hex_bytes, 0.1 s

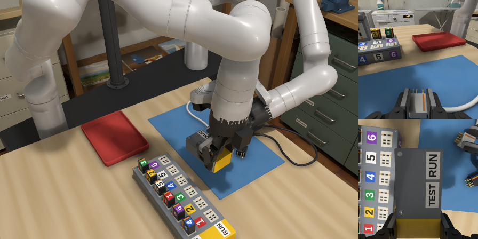R 89 538 505, -6 100 7, 78 0 63, 49. L 104 620 678, -89 39 -23, -25 0 97, 24. Camera 653, 0 65 76, 100 0 0

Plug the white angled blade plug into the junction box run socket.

8008008008008008008908487FE7E0800800800FFF
